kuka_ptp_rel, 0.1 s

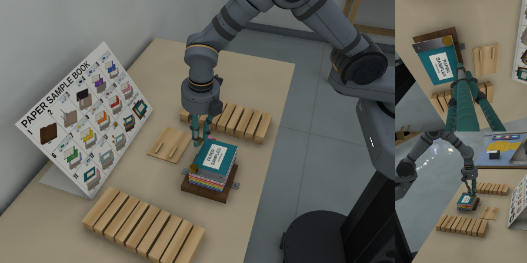R joints 9 -19 39 102 -11 43 -108, 601 45 117, 3 1 -100, 96 29 3, 23. Torso joints 845. Base. Camera 514 709 832, 9 -69 -72, -99 -13 0

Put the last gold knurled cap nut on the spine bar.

PTP_REL {A1 -0.77, A2 -2.96, A3 -2.28, A4 2.86, A5 -0.17, A6 -0.81, A7 -5.23}
GRIP(0.0)
